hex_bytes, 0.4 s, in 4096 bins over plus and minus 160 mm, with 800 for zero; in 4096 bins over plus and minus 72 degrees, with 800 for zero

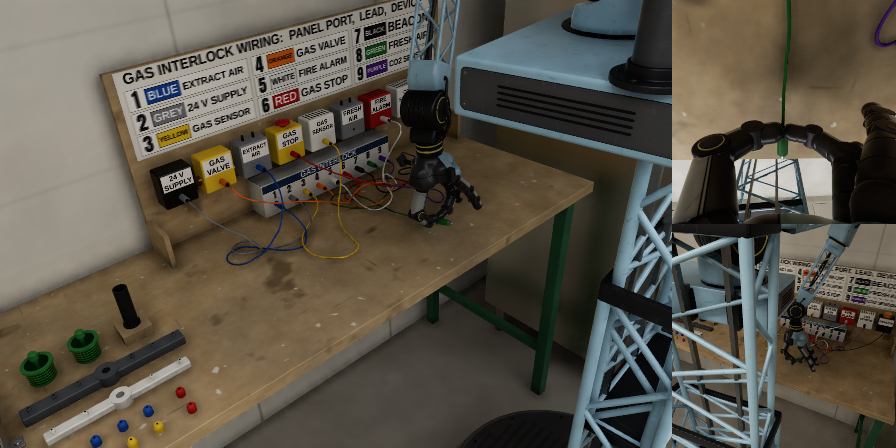R 179 713 1132, 10 99 -2, 78 -7 63, 0, tips 0 -13 158, 30 107 170, 0 9 160, -30 107 170. Base. Camera 757, -5 53 85, 100 9 0

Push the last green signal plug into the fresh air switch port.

800800800800800800FFF8008077F48008DD76A8008008008008DD76A800800800
